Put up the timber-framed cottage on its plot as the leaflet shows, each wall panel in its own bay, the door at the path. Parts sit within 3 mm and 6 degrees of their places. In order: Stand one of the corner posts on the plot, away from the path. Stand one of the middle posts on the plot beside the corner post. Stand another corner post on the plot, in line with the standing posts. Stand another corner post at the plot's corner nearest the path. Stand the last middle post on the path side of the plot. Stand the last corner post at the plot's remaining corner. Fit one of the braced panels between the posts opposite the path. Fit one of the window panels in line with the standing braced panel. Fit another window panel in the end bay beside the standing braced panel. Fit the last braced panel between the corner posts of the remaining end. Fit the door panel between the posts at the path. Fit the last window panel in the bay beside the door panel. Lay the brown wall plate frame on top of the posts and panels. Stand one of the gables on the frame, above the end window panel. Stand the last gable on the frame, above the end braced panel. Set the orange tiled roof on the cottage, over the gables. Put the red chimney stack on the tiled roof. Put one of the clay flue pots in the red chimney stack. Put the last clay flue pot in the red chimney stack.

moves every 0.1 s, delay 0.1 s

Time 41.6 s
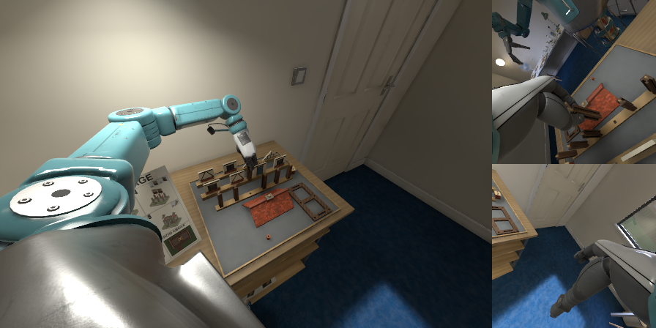C542 R600578263500600500568500573096t515488623i521606624m504606625e617554185 L501605367518598511449500586002t516465624i516440625m506456565e431553340 E543541

L479454485500487501500m500499499
L474456483499485500500
L470460483499483500500
L467465483499481501500
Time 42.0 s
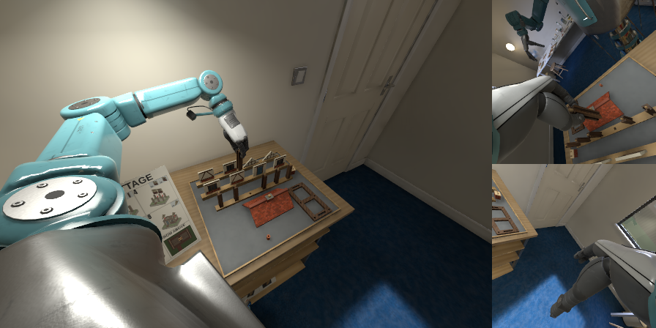C542 R600578263500600500568500573096t515488623i521606624m504606625e617554185 L492585361514598514432499574003t516465624i516440625m506455563e416545334 E543541

L465469484499481501500
L463473486499481500500
L461477489500481500500e466491464
L459481491500481501500
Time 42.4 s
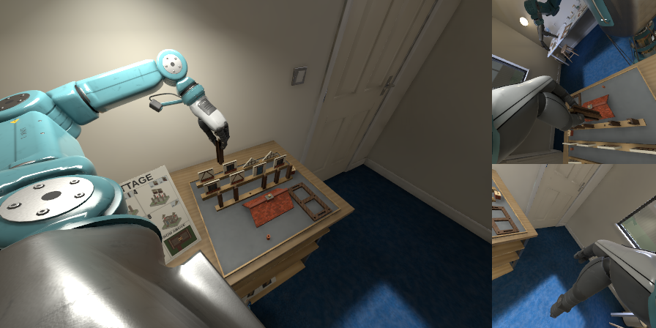C542 R600578263500600500568500573096t515488623i521606624m504606625e617554185 L476573354509598518414499551003t515465624i516440625m506455563e400539321 E543541

L457484493499481501500
L455486495499481501500
L453488498499482500500
L451490501499481500500
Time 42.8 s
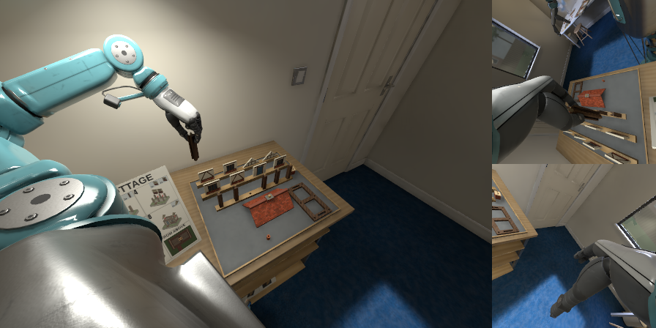C542 R600578263500600500568500573096t515488623i521606624m504606625e617554185 L457566352503598519403498525003t515465624i516440625m506455563e388536304 E543541

L450493504500481501500
L448495506500481501500
L447497508499481501500
L447499509499481501500
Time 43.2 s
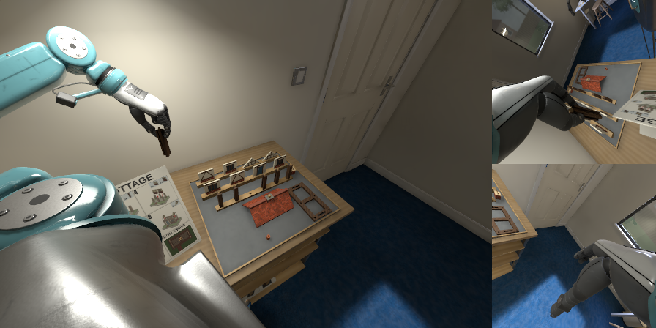C542 R600578263500600500568500573096t515488623i521606624m504606625e617554185 L435563354498598519400498497003t515465624i516440625m506455563e382535288 E543541

L447502510500481501500t503488496
L446503511500481501500
L446504511500481501500
L448506511500482500500
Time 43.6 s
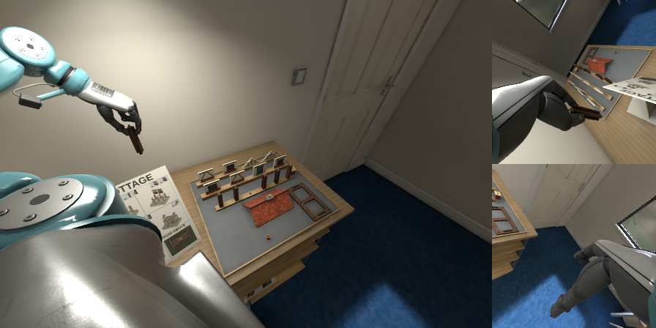C542 R600578263500600500568500573096t515488623i521606624m504606625e617554185 L412564358492598516405497469003t517465624i516440625m506455563e380534279 E543541

L449508511501481501500
L450509510501481501500
L451510509500481501500
L453512508500481500500
